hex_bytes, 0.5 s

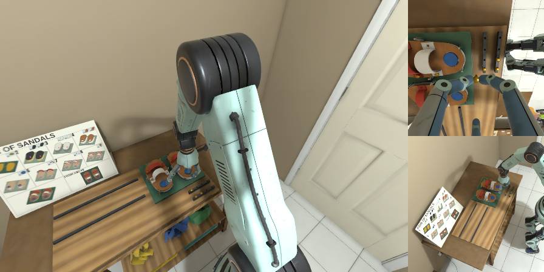R -66 613 458, 0 100 -1, 4 -1 -100, 71, tips 0 -14 147, 13 7 147, -88 51 135. Base. Camera 737, 0 65 76, 100 0 0

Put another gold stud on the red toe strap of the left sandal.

5D565E7F58008007E4857800800800800800800800800800800800800
